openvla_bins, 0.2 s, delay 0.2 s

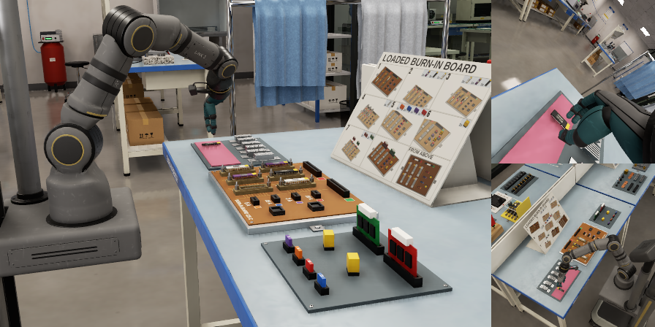R -92 -95 1576, 3 97 26, -25 -24 94, 22, tips 13 22 105, 18 56 106, 3 57 105. Base. Camera 1185, -3 -96 -26

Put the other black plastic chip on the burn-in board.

128 128 128 127 128 128 69 128 128 128 128 128 128 128 128 128 128 128 128
